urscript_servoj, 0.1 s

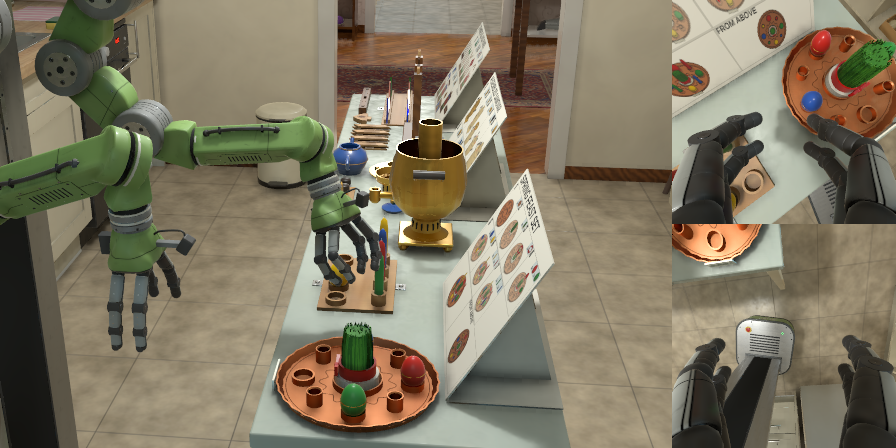R joints -7 -59 70 99 131 137 -142, 312 -158 202, 4 6 -100, 14 -99 -5, 126, tips 18 -74 147, 18 74 147, -18 74 147, -18 -74 147. L joints 11 -31 64 62 41 -86 79, 523 218 129, 43 -18 -89, -39 -92 0, 49, tips 18 33 146, 18 -32 146, -18 -32 146, -18 32 146. Torso joints 779. Base. Camera 950 -1197 869, -29 87 -40, 95 31 0
servoj([-0.1156, -1.0355, 1.2305, 1.7272, 2.2907, 2.3916, -2.4774]) # right
rq_move(0) # right
set_thumb([0.018, -0.074, 0.147]) # right
set_index([0.018, 0.074, 0.147]) # right
set_middle([-0.018, 0.074, 0.147]) # right
set_ring([-0.018, -0.074, 0.147]) # right
servoj([0.1961, -0.5466, 1.1236, 1.0851, 0.7162, -1.5031, 1.3765]) # left
rq_move(157) # left
set_thumb([0.018, 0.033, 0.146]) # left
set_index([0.018, -0.032, 0.146]) # left
set_middle([-0.018, -0.032, 0.146]) # left
set_ring([-0.018, 0.032, 0.146]) # left
set_torso([0.779])
set_base([0.000, 0.000, 0.0000])

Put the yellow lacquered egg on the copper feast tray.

servoj([-0.1167, -1.0353, 1.2305, 1.7272, 2.2899, 2.3915, -2.4766]) # right
servoj([0.3531, -0.5643, 1.1556, 1.0888, 0.8282, -1.6282, 1.2271]) # left
rq_move(170) # left
set_thumb([0.018, 0.031, 0.146]) # left
set_index([0.018, -0.029, 0.146]) # left
set_middle([-0.018, -0.030, 0.146]) # left
set_ring([-0.018, 0.030, 0.146]) # left
set_base([0.000, 0.000, 0.0001])
